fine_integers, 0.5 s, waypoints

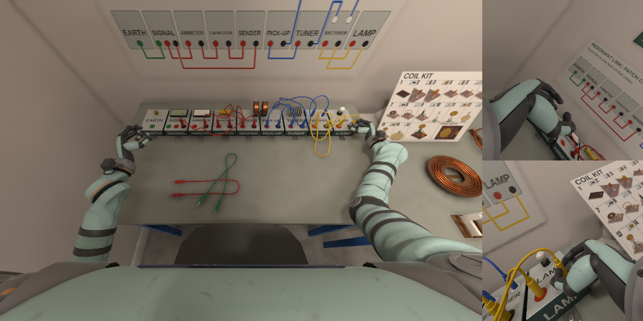R 597 -474 52, 68 67 -31, 70 -71 1, 0, tips 18 30 89, 16 46 91, 5 38 52. L 433 292 199, 76 -65 0, -65 -76 0, 11, tips 15 -23 90, 14 -57 91, 5 -37 62. Base. Head 0 55. Camera 103 2 577, 50 0 -86, 0 -100 0
59704,-47436,5209,-20664,-8581,-15033,12,1777,2951,8929,1610,4631,9114,538,3814,5224,43292,29231,19900,18095,-6715,18155,1140,1456,-2276,9013,1429,-5684,9117,536,-3668,6225,0,0,0,6,9616

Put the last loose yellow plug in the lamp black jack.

59552,-47359,4493,-20696,-8533,-14913,0,1813,4849,7728,2010,2727,7531,538,3817,5215,43330,29185,19924,18100,-6711,18149,1152,1448,-2286,9012,1376,-5740,9095,536,-3676,6159,-2,-14,0,1,9595
